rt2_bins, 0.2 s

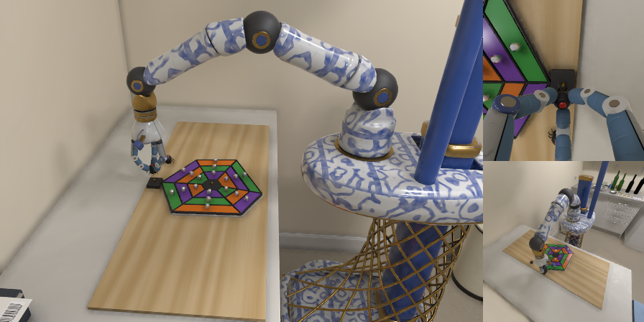R 658 45 77, -1 0 -100, 87 -49 0, 17, tips 0 -17 146, 13 8 146, -16 9 146. Base. Camera 348 993 675, 5 -86 -51, -100 -7 2

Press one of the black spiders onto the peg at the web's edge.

0 128 128 121 124 124 130 251 128 128 128 128 128 128 128 128 128 128 128 128
